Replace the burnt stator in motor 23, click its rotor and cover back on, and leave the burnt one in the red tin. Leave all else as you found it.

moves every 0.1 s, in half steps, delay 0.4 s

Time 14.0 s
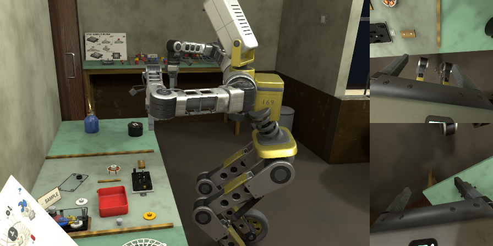C521 R490607663500600500489500401110e546563708 L472622568500600500511500599110e485576497

hold
B505500497
B518500488
B534499478
B546499470
B551499467
B548499469
B537499476
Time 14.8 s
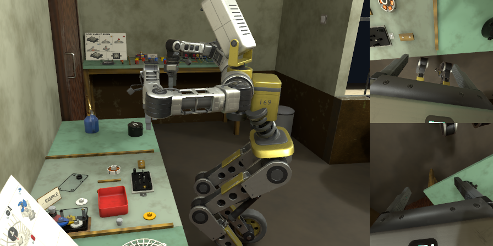C521 R487606666500600500487500401110e545563708 L467621571500600500513500599110e481576499

B521499486
hold
hold
hold
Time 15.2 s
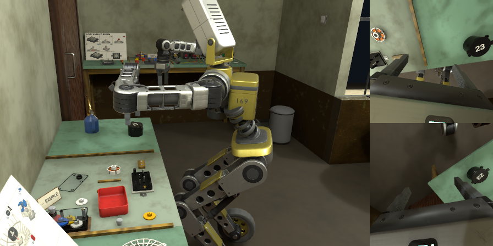C521 R475607676500600500478500402110e536563713 L446622583500600500522500597110e454576511

hold
hold
hold
R496506496496504496484 L500502508500496500491
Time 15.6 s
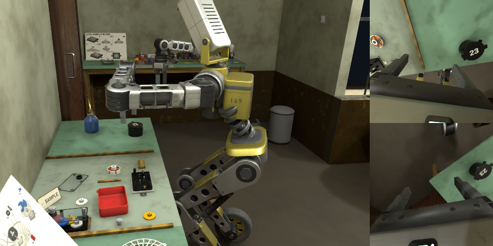C521 R473607678500600500476500403110e534563715 L443622586500600500524500597110e447576515

R492514492492508492500 L501504518500490500500
R487524487487514487500 L502506530500486500500
R483528483483518483500 L500508540500480500500
R479532479479522479500 L501510550500474500500
R477534477479522479500 L501512556500472500500
